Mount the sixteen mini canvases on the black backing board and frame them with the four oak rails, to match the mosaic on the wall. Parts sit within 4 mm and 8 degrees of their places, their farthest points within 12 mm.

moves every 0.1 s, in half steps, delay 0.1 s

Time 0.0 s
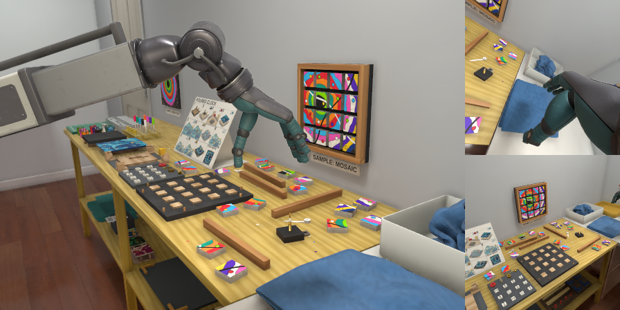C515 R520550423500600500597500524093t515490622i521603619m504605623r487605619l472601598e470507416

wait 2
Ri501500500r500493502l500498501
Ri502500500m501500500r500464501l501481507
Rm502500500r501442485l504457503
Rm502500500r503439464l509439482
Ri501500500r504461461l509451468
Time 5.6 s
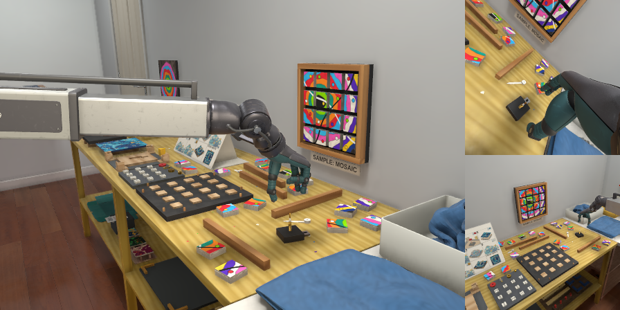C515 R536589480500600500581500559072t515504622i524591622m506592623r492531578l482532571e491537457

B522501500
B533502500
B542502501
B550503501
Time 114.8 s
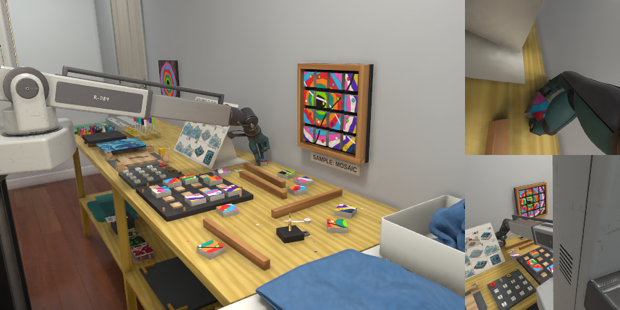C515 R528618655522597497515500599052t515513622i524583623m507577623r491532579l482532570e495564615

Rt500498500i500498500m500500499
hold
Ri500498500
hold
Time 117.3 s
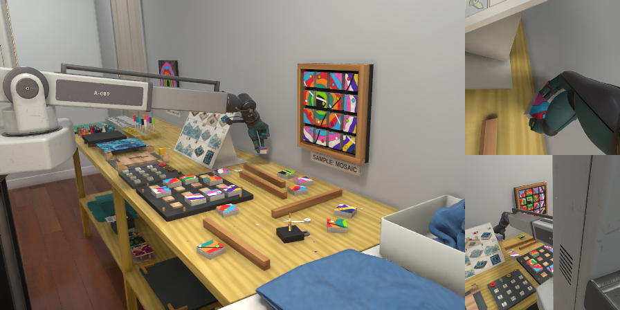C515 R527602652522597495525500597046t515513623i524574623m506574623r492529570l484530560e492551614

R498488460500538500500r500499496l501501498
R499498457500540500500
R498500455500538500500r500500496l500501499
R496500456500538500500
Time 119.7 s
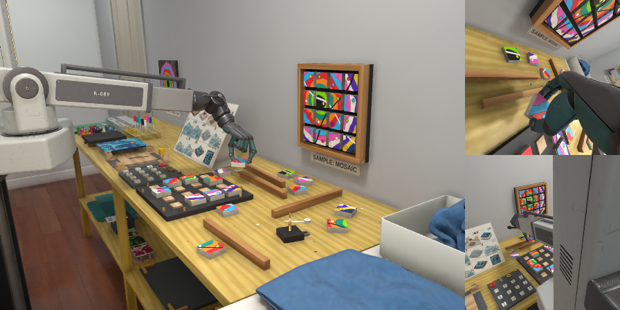C515 R508599591492598481591499459046t515513623i524574623m506574623r492528565l483531557e464546596

R471502455498540501500t503527493m499488497r500501498
R469502456500540503500
R467500457500538503500
R467500460500538500500
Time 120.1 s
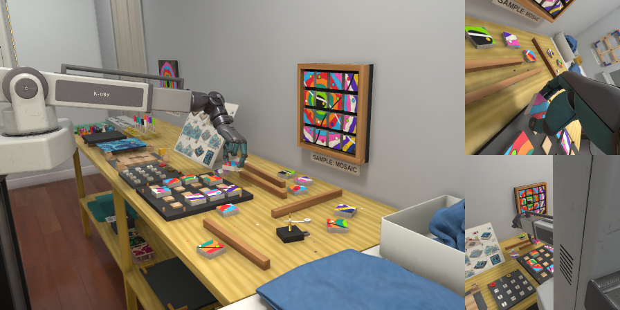C515 R501599582487598484575499434046t515514622i523574623m506575623r492529564l483531557e463546593

R468508461500538500500
R469522463500536503500
R476534473500528503500
R487544485498516501500
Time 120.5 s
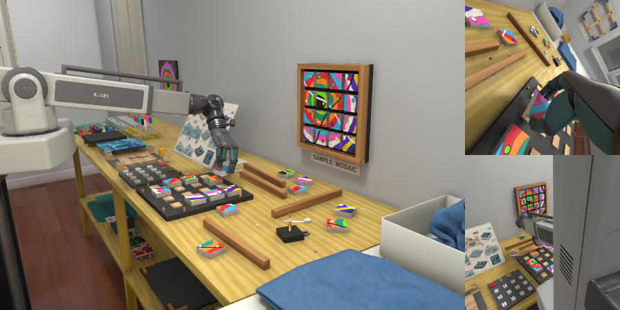C515 R494602574483598488555499416046t516514622i523574623m506575623r492529564l483531557e462548590

R495536493
R500516497501502502500
R502502499
hold
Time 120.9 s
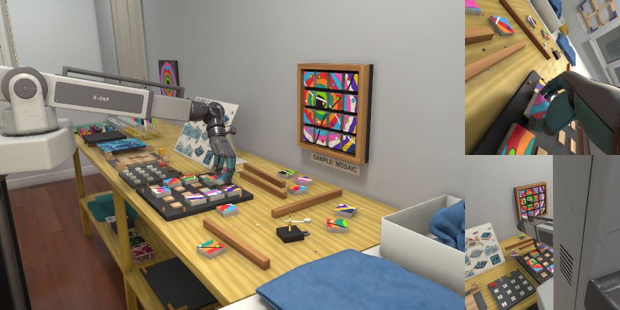C515 R493608573482598489550499413046t516514622i523574623m506575623r492529564l483531557e463553589

hold
R502506499500498503500
R500514500501498504500
R501518502501498504500t501526494
R500516500
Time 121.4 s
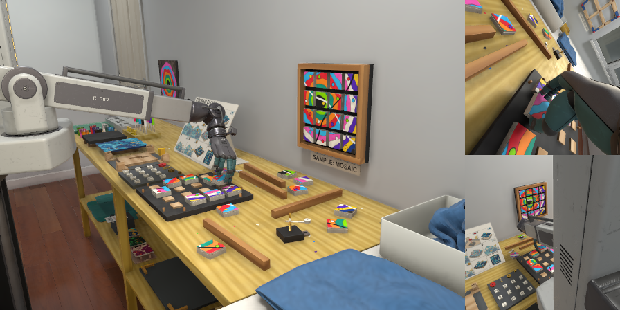C515 R493609573481597489551500414046t516514622i523574623m506575623r492529564l483531557e463554589

R502512499
R502510499
R502510499
hold
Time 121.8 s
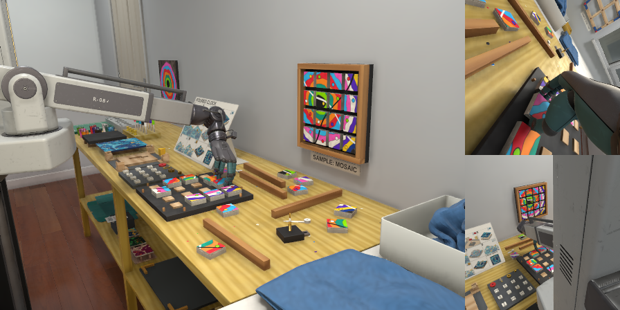C515 R492612573480597489551501414046t515514623i523574623m506575623r492529564l483531557e464557589

R502504499
hold
hold
Rt502525494i499483497m500489497
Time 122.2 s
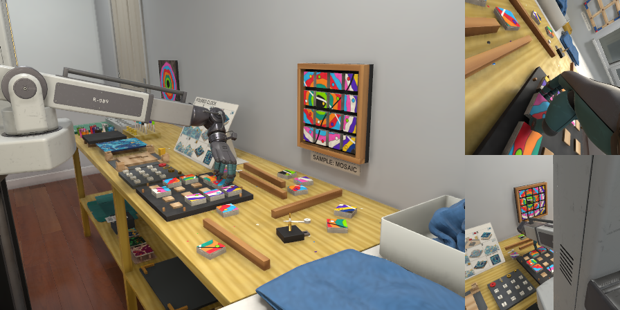C515 R493613573480597489551501414046t515514622i524574623m506575623r492529564l483531557e464557589

R502500499t501512498i499492499m500495499r500500499
Rt500499500i499500500m499500500r500500501l500500501
Ri500501500m500501500r499500500l499500500
R502498499t500499500r500500499l500500499
R500496500t500499500i500501500m500501500r500500499l501500500
R502490499t500498500i500501500m500502500l501500500
R502478499t500494500i499505500m500506500r500500502l500500502
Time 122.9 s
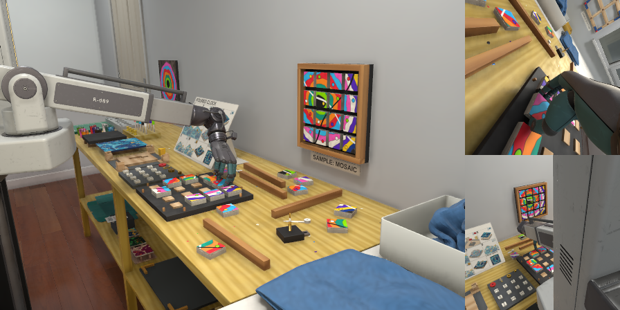C515 R493612573480597489551501414050t515512623i524577623m506577623r492529564l483531556e464557589

R502468496500500497500t500491499i500512499m500510499r499501505l499501505
R502474482501498487500t500492499i500512499m500510499r500501506l500500506
R505484465503498476500t500497500i500508500r500500504l500500509
R505494455504498468500t500501500i500502500m501503500r500500506l500500505
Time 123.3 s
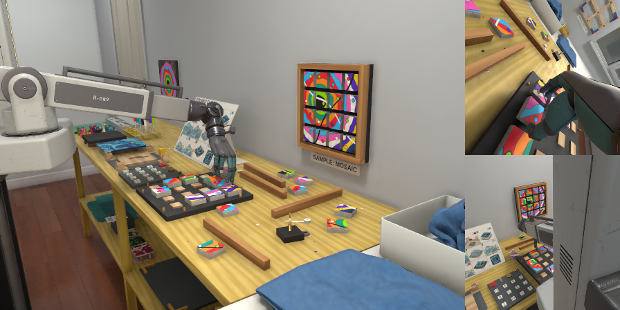C515 R493607570489599490552497415070t515503622i523589623m506588622r492530570l482531562e459552585

R505504455503498466500t500503500r500500505l500500506
R504510470501500477500l500500505
R505514489r500501503l500501504
R503518498t500501500r499501502
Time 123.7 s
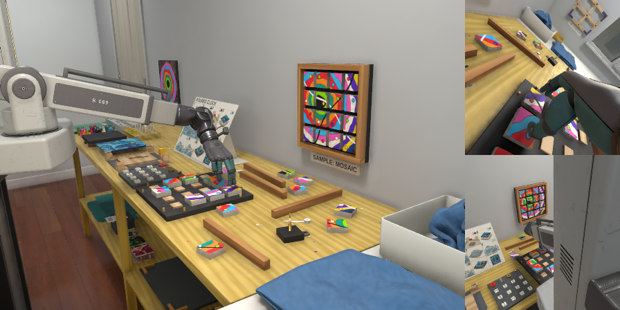C515 R495608564505599491551490415068t515506622i523588623m507589623r492530576l482531568e453554579

R502522499l500501502
R500522500
R502526499r500501501
hold
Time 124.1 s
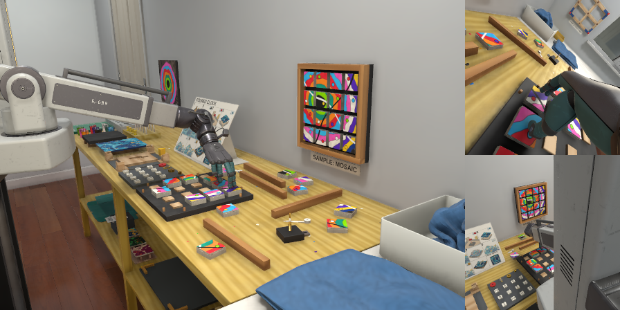C515 R494610564505600493552491415065t515508621i523588623m507589623r491531578l481532570e453556579

Rt500498501
Rt500497501
hold
R502518496t500498501i500498500m500498500
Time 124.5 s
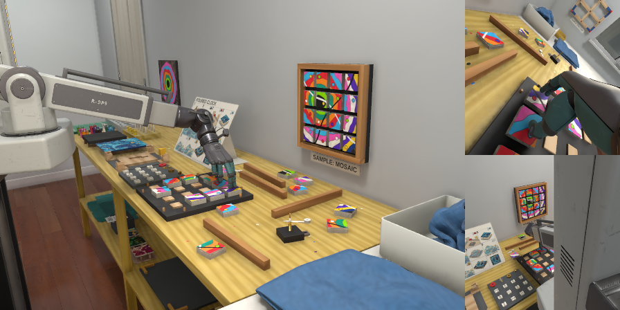C515 R494610564505600494552493415065t515509621i523588623m507589623r491532579l481532570e453556578

R505494497t501501501r500500499
R509468499493498497500t501507501i500495501m500495500r500499496l501500498
R528448505494486499500t501514499i500492500m500493499l502499496
R549450510497472500500t500498500i500501500m500501500r500500501l501501501
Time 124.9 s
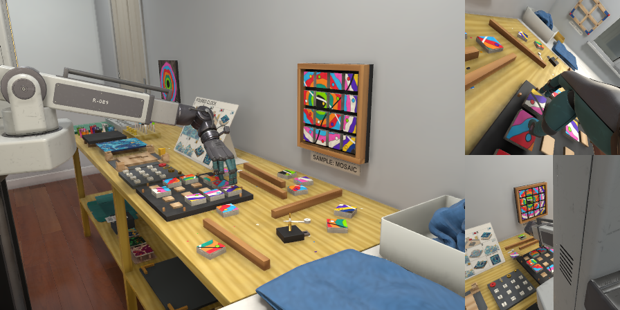C515 R496606564505600492553491416058t515512622i523585623m507585623r491531577l482532569e453554578

R564472514500466500500m500503500r500500502
R565490516503464500500l500501502
R565500516503462500500l500500501
R565502516501462502500
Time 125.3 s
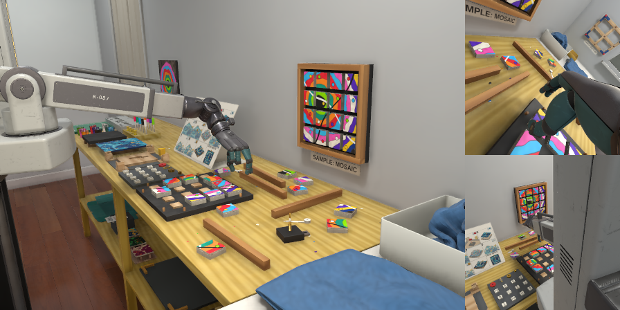C515 R509600567506600494573492432063t515509622i523587623m507587623r491531578l482532570e459548577

R563500517501462502500
R560500516503462500500
R559500515504462502500
R558500516504464502500
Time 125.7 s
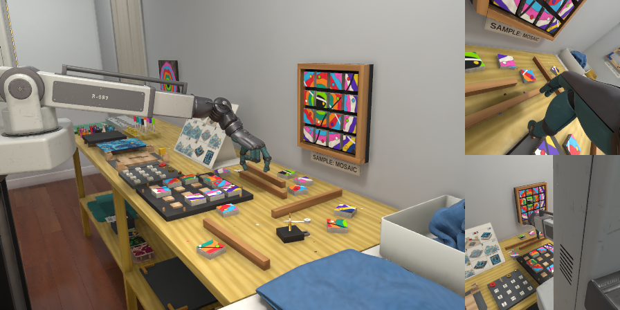C515 R522601571505600496589494455064t515508622i523587623m507587622r491531579l482532570e468548574

R556500514503464500500
R555502515501462502500
R554502514501462502500
R552500512502464503500
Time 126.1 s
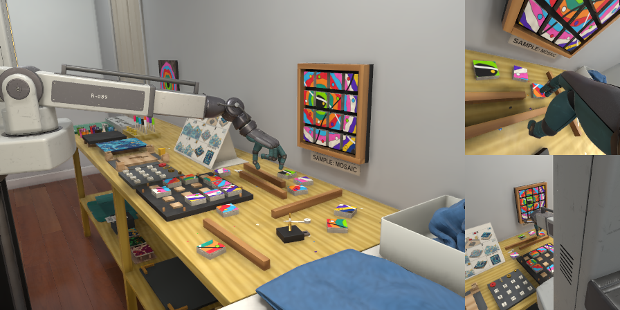C515 R534601575504600498598496481064t515508622i523587623m507587622r491531579l482532570e478548570

R551500510502464503500
R549500510501462502500
R546500509501462502500
R546502507501464502500
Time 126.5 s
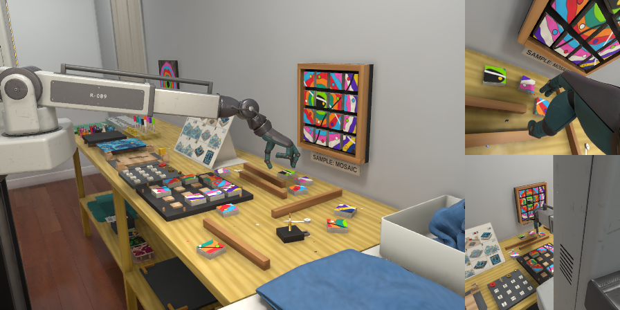C515 R545601578501600499599499512064t515508622i523587623m507587622r491531579l482532570e493548565

R543518506501466502500
R538534505501470502500
R524542503500480500500
R511542502500488500500
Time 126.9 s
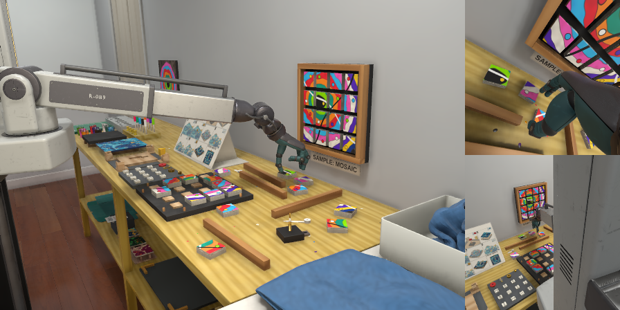C515 R553607579500600500594500533064t515508622i523587623m507587622r491531579l482532570e503553562

R504528499
hold
hold
R499500498
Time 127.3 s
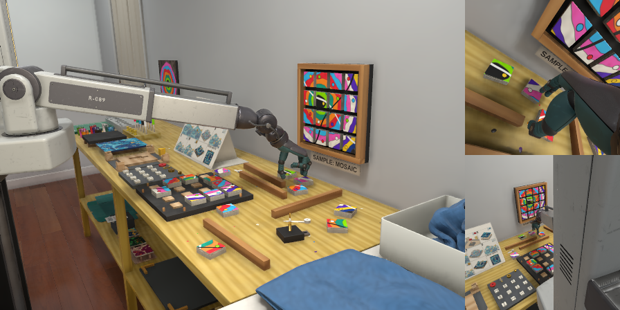C515 R553610579500600500594500535064t515508622i523587623m507587622r491531579l482532570e504556561

hold
hold
R500500500
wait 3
R521510512
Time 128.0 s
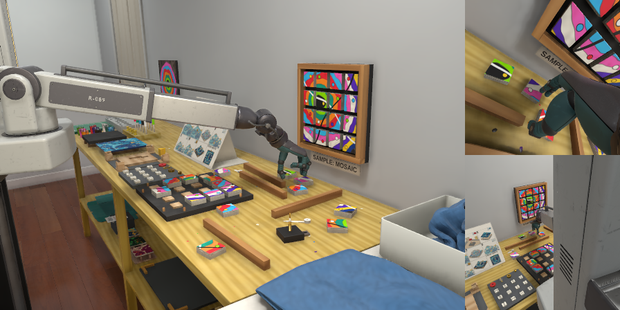C515 R553610579500600500594500535064t515508622i523587623m507587622r491531579l482532570e504556561

R539518524
R543522526
R535522522
R526522516
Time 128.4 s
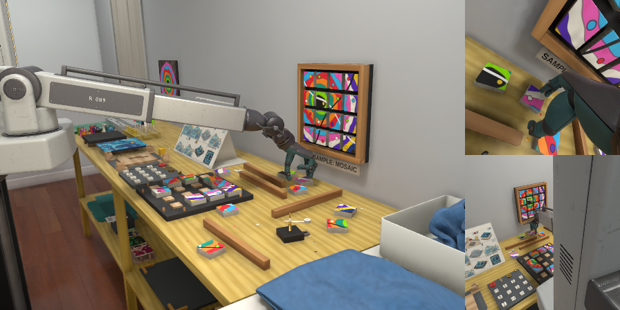C515 R560614584500600500594500535064t515508622i523587623m507587622r491531579l482532570e510559565

R517520510
R508514504
R503508500
hold
